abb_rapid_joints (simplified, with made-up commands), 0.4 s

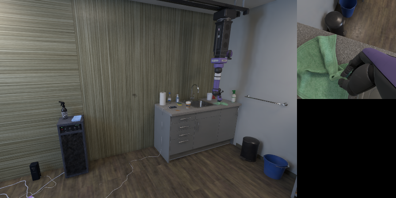R joints -47 0 100 82 -80 75, 345 198 73, 40 58 -71, -11 -74 -67, 0, tips 18 37 123, 21 50 119, 4 46 116, -12 48 115, -25 51 105. Torso joints 523. Base. Camera -1938 -1733 772, 38 89 -24, 92 -39 0
MoveAbsJ [-47.4,0.0,99.5,81.8,-79.7,74.9], v10, fine, tool0;
g_MoveTo 0.0;
Set_thumb [17.6,36.9,122.7];
Set_index [21.1,50.1,119.0];
Set_middle [4.2,45.8,116.0];
Set_ring [-11.6,48.0,115.3];
Set_little [-24.7,50.9,105.4];
Set_torso [522.7];
Set_base [0.0,0.0,0.0];

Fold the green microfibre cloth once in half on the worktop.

MoveAbsJ [-52.6,8.4,83.6,80.6,-79.2,83.7], v200, fine, tool0;
Set_thumb [19.6,46.6,118.8];
Set_index [20.2,44.6,115.9];
Set_middle [4.3,45.3,115.7];
Set_ring [-11.8,48.6,115.2];
Set_little [-24.6,51.3,105.4];
Set_base [0.1,0.0,0.0];
